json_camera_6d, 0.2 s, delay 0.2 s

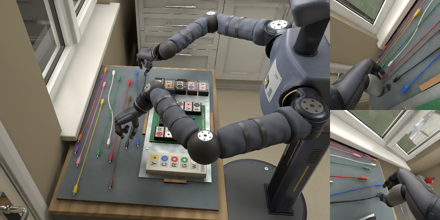R -98 -193 1452, -11 53 84, -76 -59 28, 8, tips 15 30 124, 15 63 126, 6 43 74, -10 40 66, -21 39 59. L -144 97 1174, -2 90 44, 100 4 -4, 9, tips 15 -30 124, 15 -64 125, 6 -44 74, -10 -40 66, -21 -39 60. Base. Camera 977, 1 -70 -71
{"right": {"position": [-0.098, -0.193, 1.452], "rotation": [-0.638, 0.611, -0.468, -0.763, -0.585, 0.276], "gripper": 0.008, "thumb": [0.015, 0.030, 0.124], "index": [0.015, 0.063, 0.126], "middle": [0.006, 0.043, 0.074], "ring": [-0.010, 0.040, 0.066], "little": [-0.021, 0.039, 0.059]}, "left": {"position": [-0.144, 0.097, 1.174], "rotation": [0.055, -0.442, 0.895, 0.998, 0.044, -0.039], "gripper": 0.009, "thumb": [0.015, -0.030, 0.124], "index": [0.015, -0.064, 0.125], "middle": [0.006, -0.044, 0.074], "ring": [-0.010, -0.040, 0.066], "little": [-0.021, -0.039, 0.060]}, "base": [0.000, 0.000, 0.000]}

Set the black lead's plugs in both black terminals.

{"right": {"position": [-0.099, -0.199, 1.450], "rotation": [-0.413, 0.792, -0.450, -0.910, -0.378, 0.169], "gripper": 0.008, "thumb": [0.015, 0.030, 0.125], "index": [0.015, 0.064, 0.126], "middle": [0.006, 0.043, 0.075], "ring": [-0.010, 0.040, 0.066], "little": [-0.021, 0.039, 0.059]}, "left": {"position": [-0.143, 0.093, 1.168], "rotation": [0.076, -0.425, 0.902, 0.997, 0.059, -0.056], "gripper": 0.009, "thumb": [0.015, -0.030, 0.124], "index": [0.015, -0.064, 0.125], "middle": [0.006, -0.044, 0.074], "ring": [-0.010, -0.040, 0.066], "little": [-0.021, -0.039, 0.060]}, "base": [0.000, 0.000, 0.000]}
